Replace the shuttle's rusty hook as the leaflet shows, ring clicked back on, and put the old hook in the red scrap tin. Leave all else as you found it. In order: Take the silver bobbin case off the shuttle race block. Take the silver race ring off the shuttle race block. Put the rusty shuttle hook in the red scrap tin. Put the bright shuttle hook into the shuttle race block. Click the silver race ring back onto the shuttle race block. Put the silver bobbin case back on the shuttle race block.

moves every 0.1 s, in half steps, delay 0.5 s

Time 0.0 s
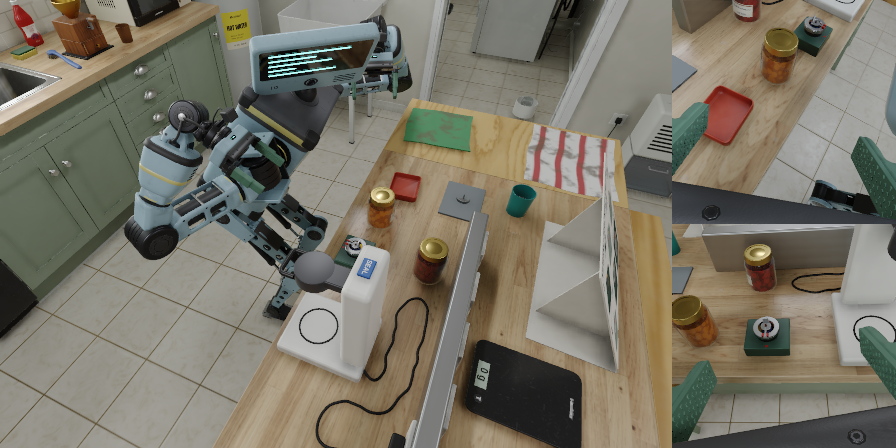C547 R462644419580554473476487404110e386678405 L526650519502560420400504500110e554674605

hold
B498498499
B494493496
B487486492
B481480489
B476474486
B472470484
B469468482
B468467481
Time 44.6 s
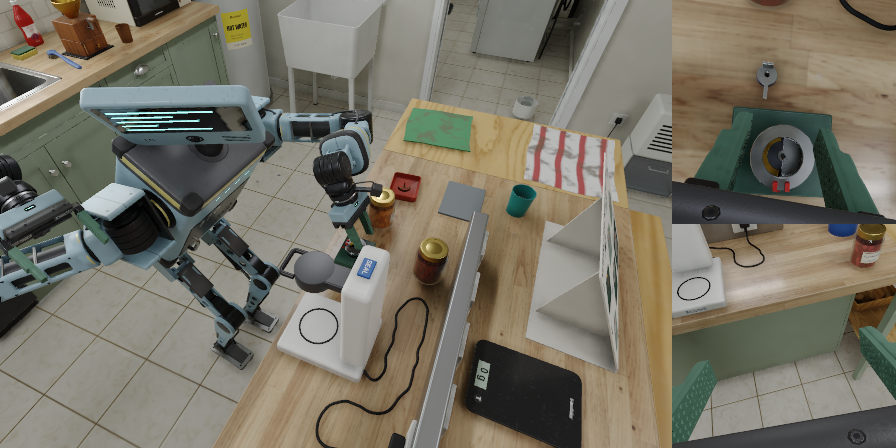C547 R378644358570554453452487413110e302678364 L517692414538590480452501412048e512663498

L504522501
L500510500
hold
hold
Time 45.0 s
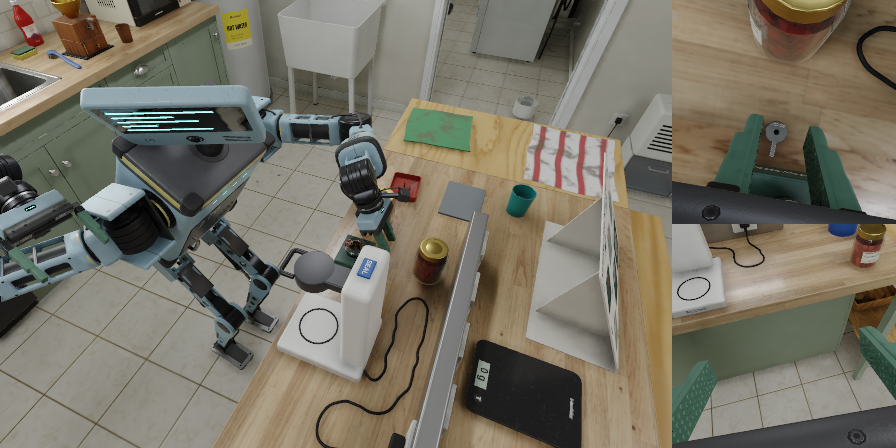C547 R379644358570554453452487413110e302678364 L534696412540590485462501407032e511664495

L500518500
L498534499500500500491
L500536500
L500528500
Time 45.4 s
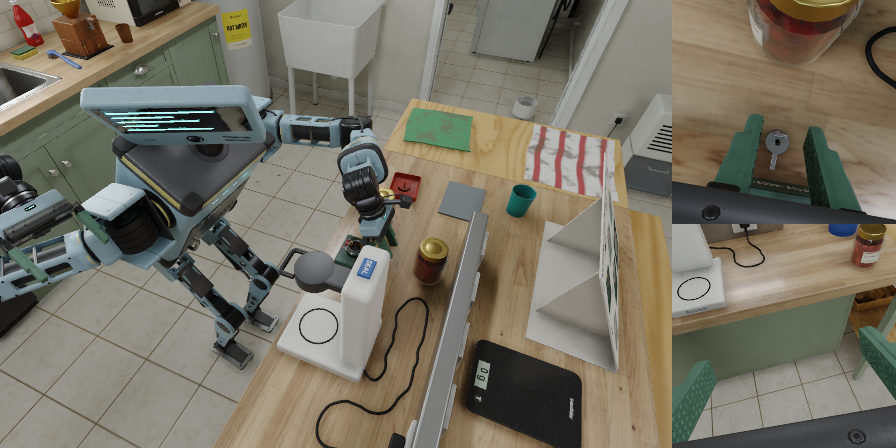C547 R379644358570554453452487413110e302678364 L535699412540590484462501407032e512666496

L500522500
L500516500
hold
hold
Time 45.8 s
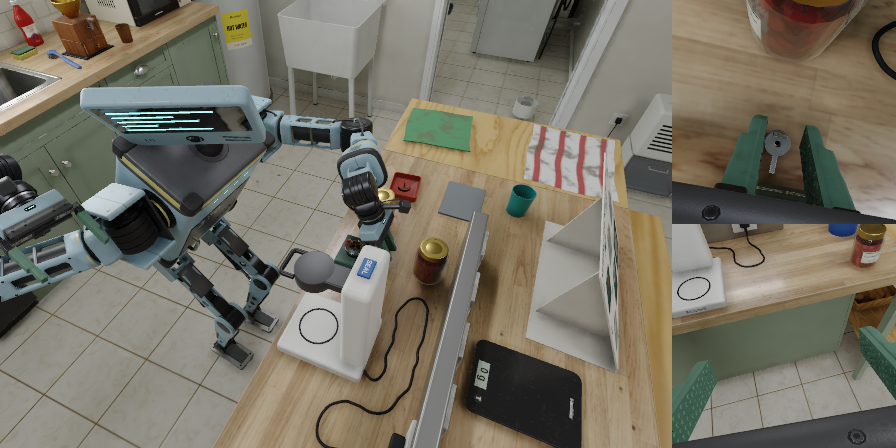C547 R379644358570554453452487413110e302678364 L535704412540590484462501407024e512668496

L500500500500500500477
hold
hold
hold
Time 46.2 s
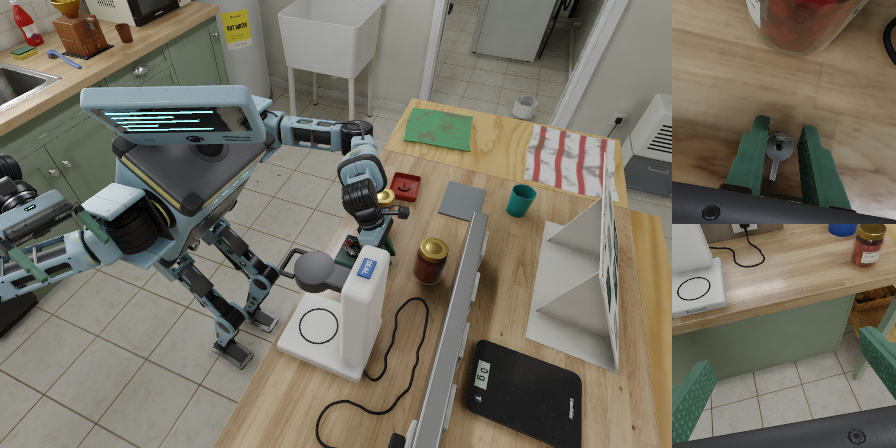C547 R379644358570554453452487413110e302678364 L535708412540590484462501407023e512671496

L500498500
L500488500
L500476500
L500468500
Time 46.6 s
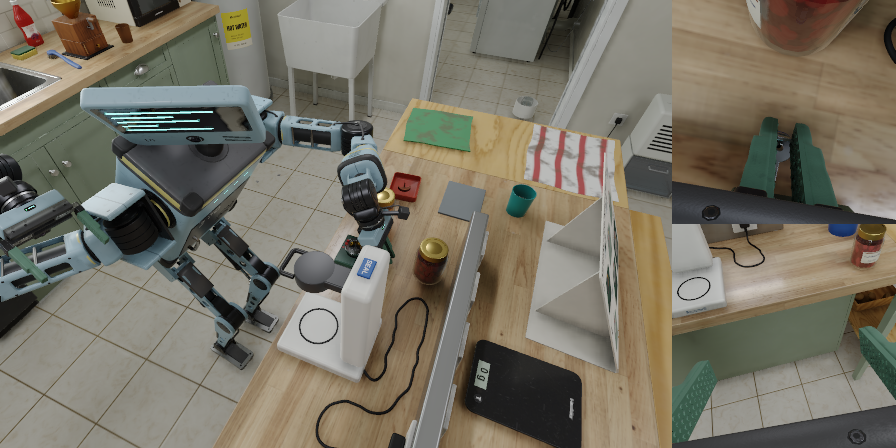C547 R379644358570554453452487413110e302678364 L535708412540590484462501407012e512671496

L500468500
L500478500
hold
hold
hold
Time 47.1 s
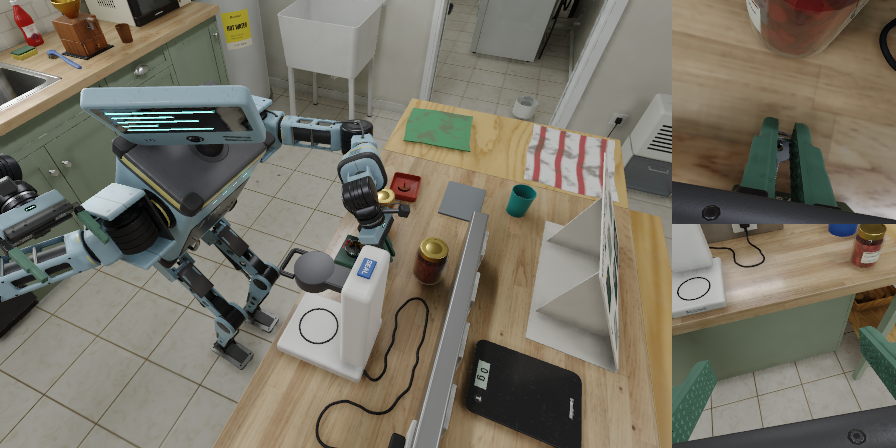C547 R379644358570554453452487413110e302678364 L535706412540590484462501407011e512670496

L500482500
L497460500
L482442501
L464438505e492460497
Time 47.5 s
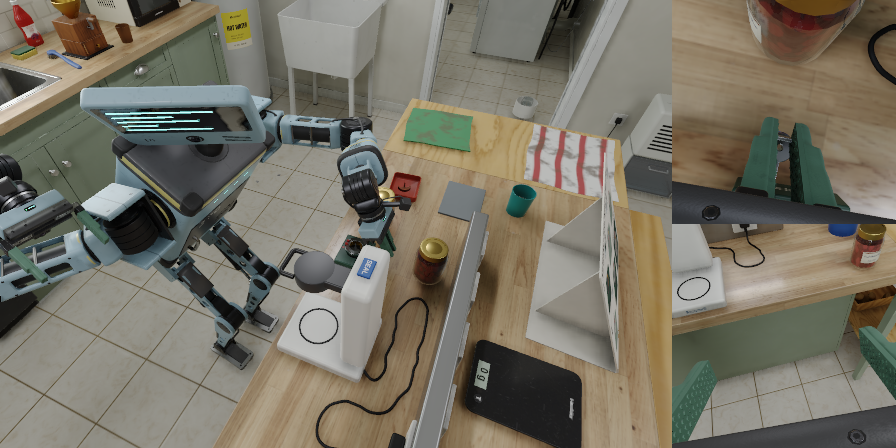C547 R379644358570554453452487413110e302678364 L535701412540590484462501407011e512667496

L443456509e494466501
L429480511
L433498509
L447506507502498501500e497488500
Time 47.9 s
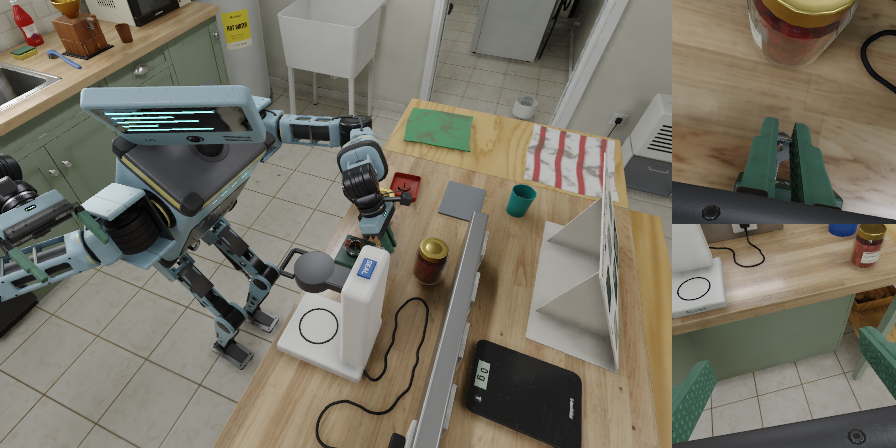C547 R379644358570554453452487413110e302678364 L534696412540590484462501407011e512665495

L464512505e496482502
L478512503e498486503
L492510501
hold
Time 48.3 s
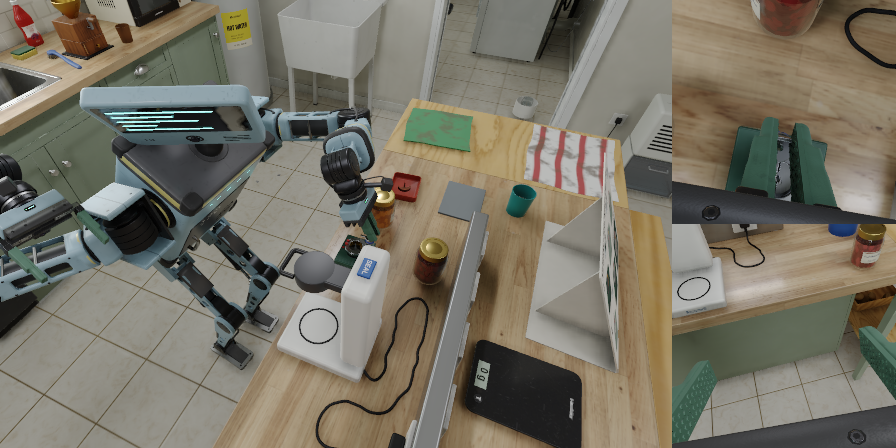C547 R379644358570554453452487413110e302678364 L521688413541590484462501407011e511659496

L500502500
hold
L500500500
L500504500
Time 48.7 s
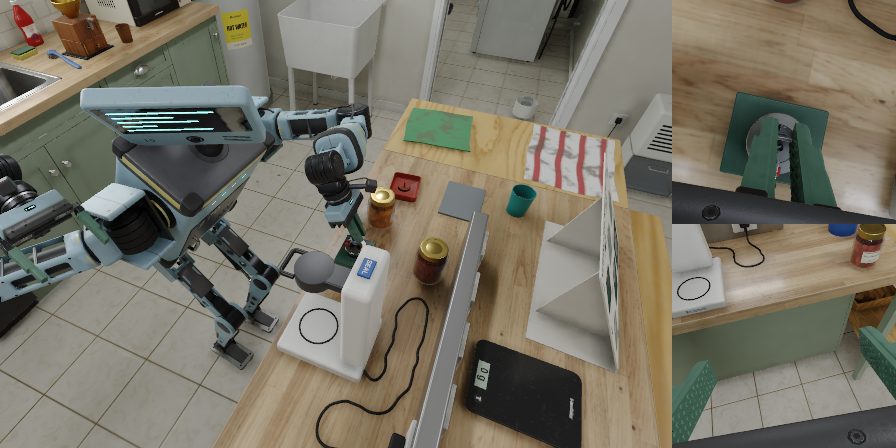C547 R379644358570554453452487413110e302678364 L514690414541590485463501407011e510656496

L500506500
L500508500
L500510500
L500512500
L500512500
L500512500
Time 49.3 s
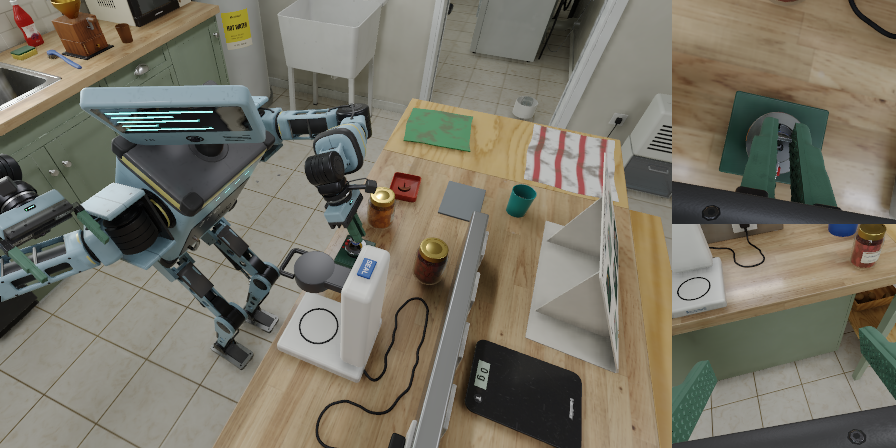C547 R379644358570554453452487413110e302678364 L514690414540590485463501407011e510657496

L500512500
L501512498
L501510498
L500508500
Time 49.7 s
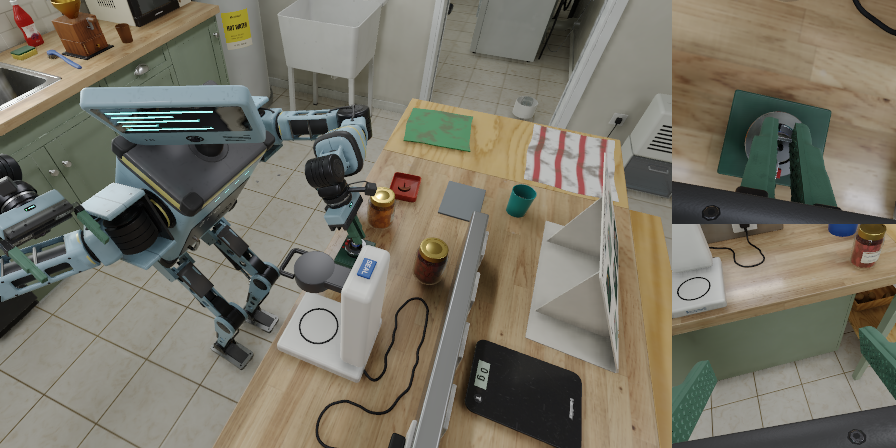C547 R379644358570554453452487413110e302678364 L514692414540590485463501407011e510658496

L499508502
hold
L500504500500502500500
hold
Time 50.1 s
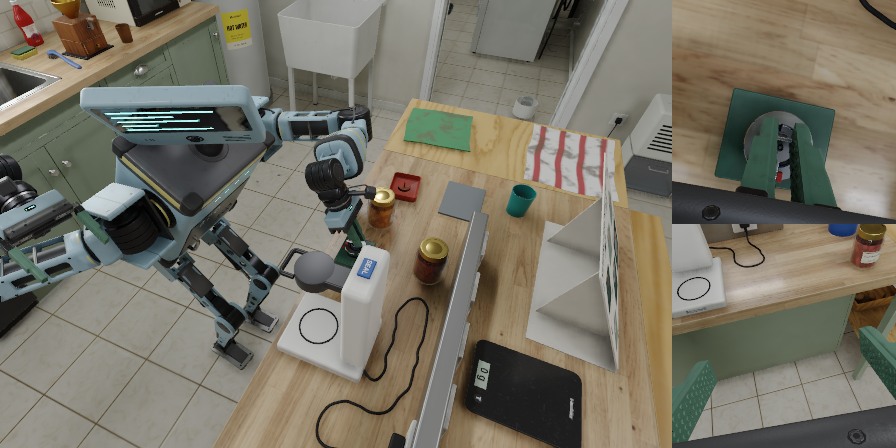C547 R379644358570554453452487413110e302678364 L514695414541590485463501407011e511659496

hold
L502504501500500500513
hold
hold
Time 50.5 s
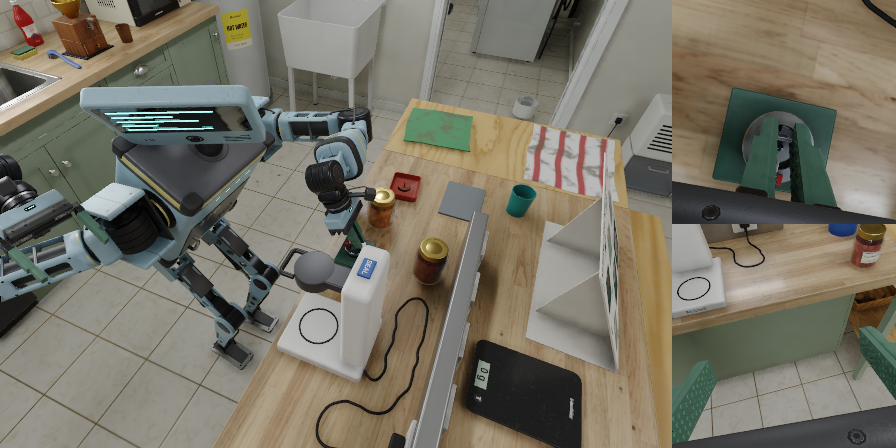C547 R379644358570554453452487413110e302678364 L514696414541590485463501407011e511660496

hold
L500486500
L500464500
L495440504
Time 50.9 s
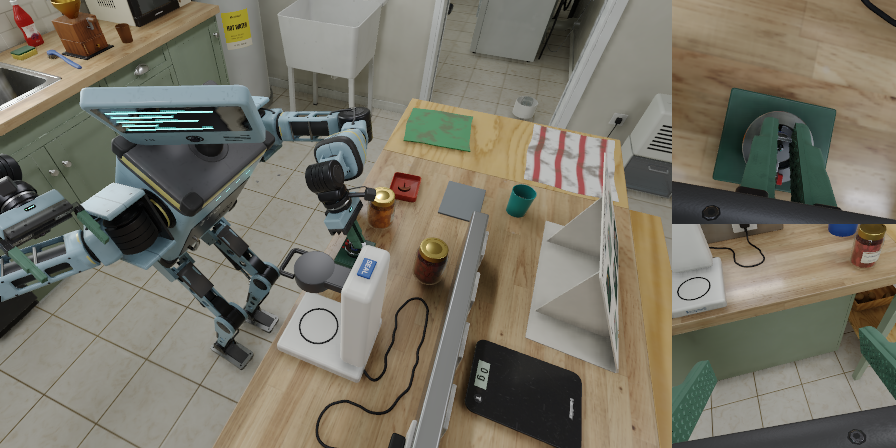C547 R379644358570554453452487413110e302678364 L514696414541590484462501407015e511660497

L490422510500500497500
L487420517498500493536e486442512
L483430522496500492500e487444523
L483446522498500493500e485444526
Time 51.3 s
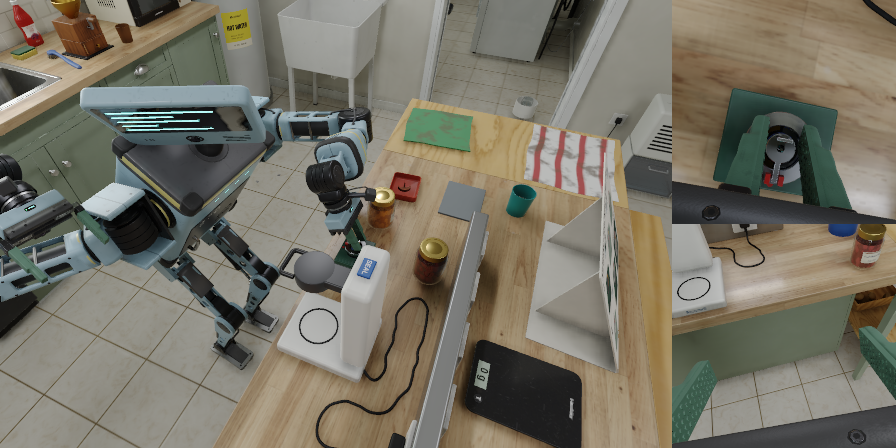C547 R379644358570554453452487413110e302678364 L515696414541590484462501407024e511660497

L487462517499500494500e487458520
L490478510e493478510
hold
hold
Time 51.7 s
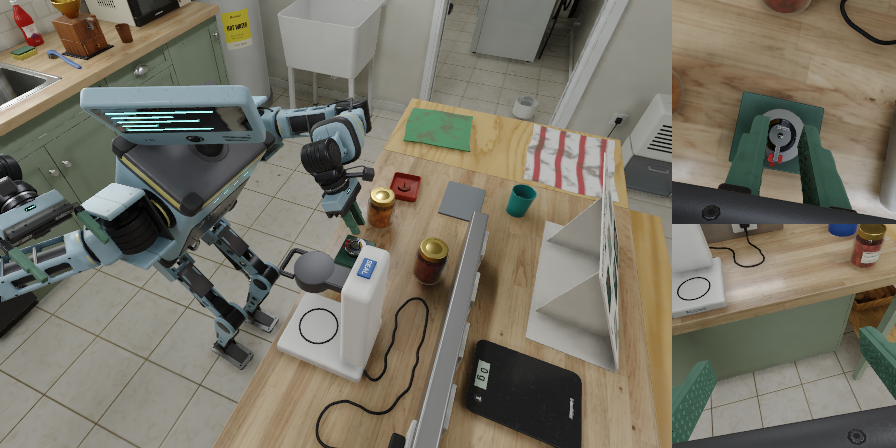C547 R379644358570554453452487413110e302678364 L513683416542589484462501407024e509651498

hold
hold
L500500500
hold
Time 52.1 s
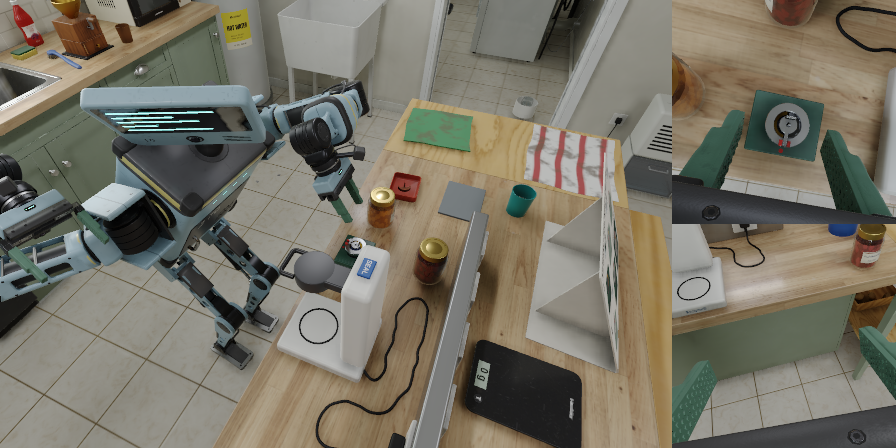C547 R379644358570554453452487413110e302678364 L510672420546587482462501407060e506642502

hold
hold
hold
hold
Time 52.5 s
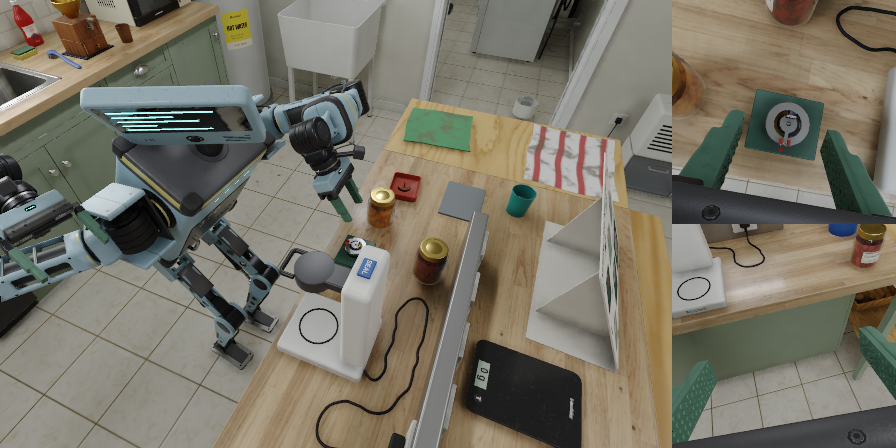C547 R379644358570554453452487413110e302678364 L510672420546587482462501407060e506642501

hold
hold
hold
hold
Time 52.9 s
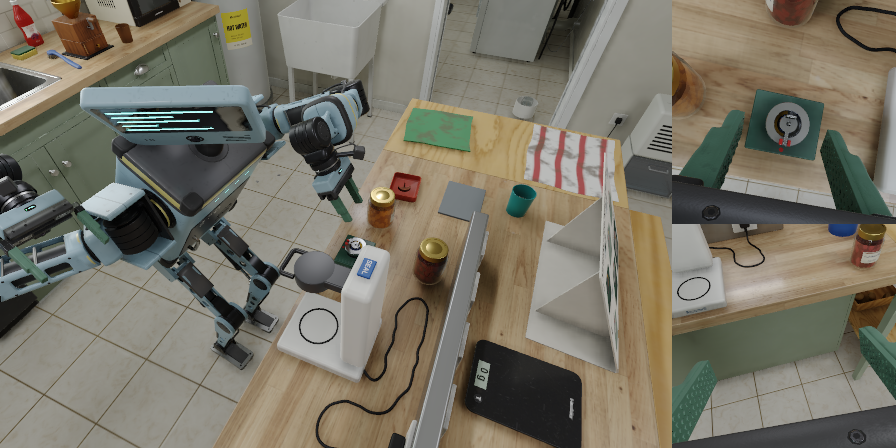C547 R379644358570554453452487413110e302678364 L510672420546587482462501407060e506642501

hold
hold
hold
hold
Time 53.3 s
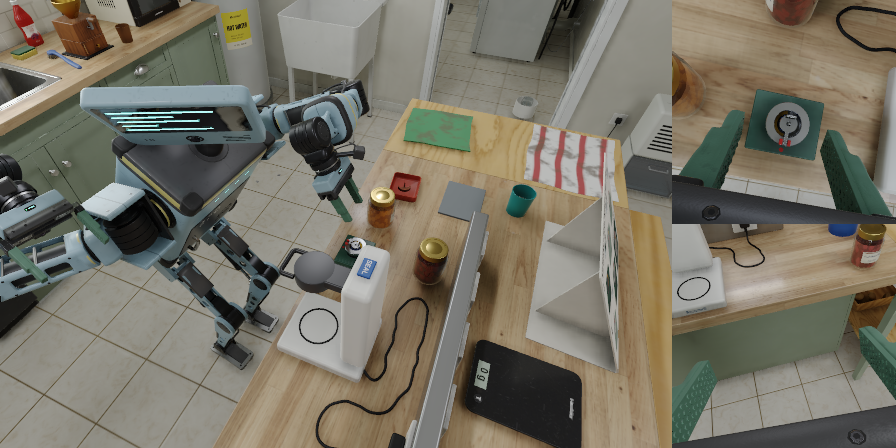C547 R379644358570554453452487413110e302678364 L510672420546587482462501407060e506642501

done
